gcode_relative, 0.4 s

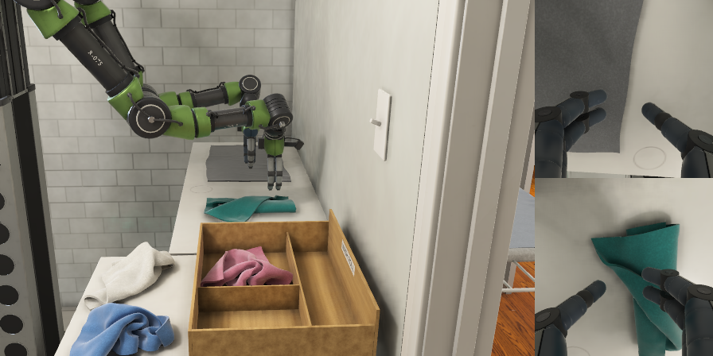R 621 30 72, 1 0 -100, 0 -100 0, 40, tips 0 -29 145, 12 28 147, -12 28 146. L 561 238 71, 0 0 -100, 0 -100 0, 38, tips 0 29 145, 12 -27 146, -12 -27 146. Base. Camera 494 -1484 602, 7 94 -32, 100 -7 1

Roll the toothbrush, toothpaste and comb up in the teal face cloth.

T1 G91 G1 X-37.5 Y-59.9 Z1.0 A-0.1 B0.1 C2.0 S39.9
T2 G91 G1 X0.0 Y0.0 Z0.0 A0.0 B0.0 C0.0 S38.2
